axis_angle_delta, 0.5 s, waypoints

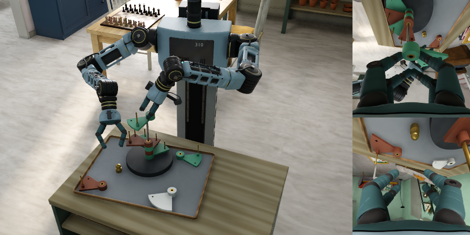R 571 -230 955, 66 24 -71, -34 94 0, 48, tips 19 -32 131, 19 32 131, -19 32 131, -19 -32 131. L 494 -110 1074, -2 -50 -87, 100 -3 -1, 26, tips 19 21 130, 19 -21 130, -19 -4 124, -19 5 125. Base. Camera 1602 237 1889, -79 -16 -59, -20 98 -1

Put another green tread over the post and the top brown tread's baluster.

right position: 0.0 0.0 0.0; gripper: 4.8; thumb: 0.0 -0.1 0.0; index: 0.0 0.0 0.0; middle: 0.0 0.0 0.0; ring: 0.0 0.1 0.0
left position: -1.3 -1.6 -0.8; rotation: 0.00 -0.01 -1.00 20.6; gripper: 1.1; thumb: 0.0 -2.9 -1.4; index: 0.2 4.5 -3.2; middle: 0.0 2.4 -1.8; ring: 0.0 -2.5 -1.9
